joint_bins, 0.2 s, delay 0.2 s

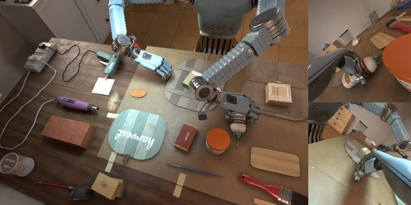R joints 68 98 -58 106 146 -61 -82, 480 -223 19, 0 0 -100, 0 100 0, 25, tips 16 68 126, 25 110 127, 6 110 127, -11 111 122, -27 114 106. L joints 124 30 -117 61 100 -106 145, 648 164 28, 0 0 -100, 16 -99 0, 70, tips 16 -45 128, 25 -132 128, 6 -132 127, -11 -133 122, -27 -135 106. Torso joints 171. Camera 1020 50 774, -42 -29 -86, -31 94 -16

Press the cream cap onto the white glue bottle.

128 128 128 128 128 128 128 25 128 129 128 128 125 128 128 125 128 128 125 128 128 124 128 128 128 128 128 128 128 128 145 128 128 128 128 131 128 128 131 128 128 131 128 128 132 128 128
